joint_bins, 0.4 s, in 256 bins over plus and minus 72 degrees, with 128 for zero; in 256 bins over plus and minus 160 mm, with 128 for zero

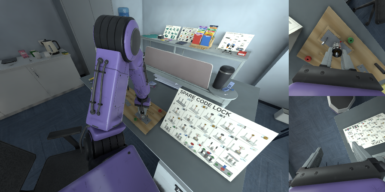R joints 152 27 59 75 12 -136 92, 461 -165 461, 0 0 -100, 0 100 0, 94. L joints 158 13 -35 127 13 -32 10, 337 447 77, 0 0 -100, -68 73 0, 30. Torso joints 654. Base. Head 56 42. Camera 97 69 627, 42 62 -67, 83 -56 0

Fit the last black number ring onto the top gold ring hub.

128 128 128 128 128 128 128 255 127 128 128 128 128 129 128 0 128 128 128 128 128 128
